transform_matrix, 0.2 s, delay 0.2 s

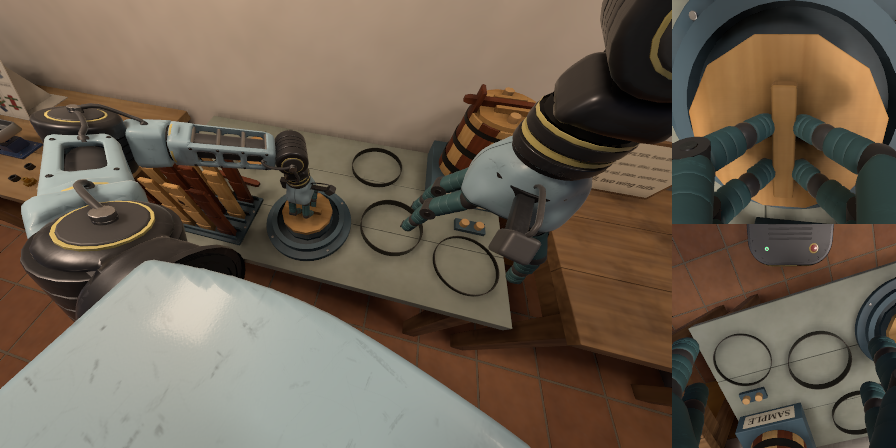R 305 -32 378, 0 0 -100, 0 100 0, 112, tips 19 -66 131, 19 66 131, -19 66 131, -19 -66 131. L 385 309 84, 8 3 -100, -95 -31 -8, 9, tips 19 12 129, 19 -13 130, -19 -13 130, -19 12 130. Base. Head 32 59. Camera 110 37 627, 43 27 -86, 52 -85 0
right matrix: -1.000 0.000 -0.002 0.305 0.000 1.000 -0.002 -0.032 0.002 -0.002 -1.000 0.378; gripper: 0.112; thumb: 0.019 -0.066 0.131; index: 0.019 0.066 0.131; middle: -0.019 0.066 0.131; ring: -0.019 -0.066 0.131
left matrix: 0.308 -0.948 0.075 0.385 -0.951 -0.307 0.026 0.309 -0.001 -0.080 -0.997 0.084; gripper: 0.009; thumb: 0.019 0.012 0.129; index: 0.019 -0.013 0.130; middle: -0.019 -0.013 0.130; ring: -0.019 0.012 0.130
base: 0.000 0.000 0.000
head: 0.551 1.035

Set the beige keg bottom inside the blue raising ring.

right matrix: -1.000 0.000 -0.003 0.305 0.000 1.000 -0.002 -0.032 0.003 -0.002 -1.000 0.378
left matrix: 0.301 -0.951 0.066 0.382 -0.954 -0.300 0.024 0.307 -0.003 -0.070 -0.998 0.084; gripper: 0.000; thumb: 0.019 -0.017 0.111; index: 0.019 0.032 0.089; middle: -0.019 0.032 0.089; ring: -0.019 -0.031 0.091
